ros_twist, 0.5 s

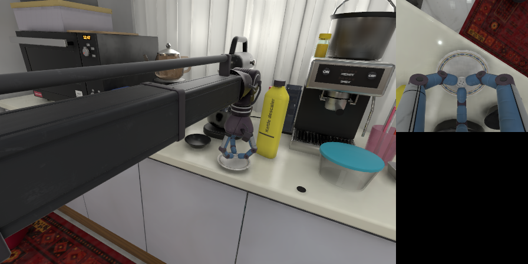R 879 -104 809, 0 0 -100, 0 100 0, 18, tips 0 -18 132, 14 8 132, -14 8 132. Camera 303 -246 1154, 82 40 -41, 45 -89 4

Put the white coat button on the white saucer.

twist: {linear: {x: 0.001, y: 0.001, z: -0.021}, angular: {x: 0.00, y: 0.00, z: 0.00}}
gripper: {position: 0.003}
thumb: {thumb_x: 0.000, thumb_y: 0.000, thumb_z: 0.000}
index: {index_x: 0.000, index_y: 0.000, index_z: 0.000}
middle: {middle_x: 0.000, middle_y: 0.000, middle_z: 0.000}
